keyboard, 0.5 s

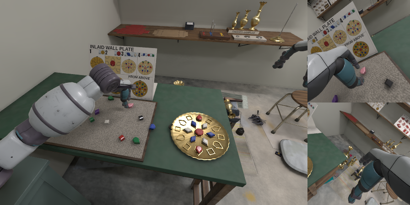R 553 293 500, 0 100 0, -11 0 99, 119, tips 21 -13 152, 30 130 154, 6 130 155. L -140 496 559, 3 100 3, -6 4 -100, 20, tips 21 -30 153, 22 -87 155, 9 -54 93. Base. Camera 1433, 0 67 74, 100 0 0

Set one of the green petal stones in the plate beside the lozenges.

L> a66 f1 w46 q20
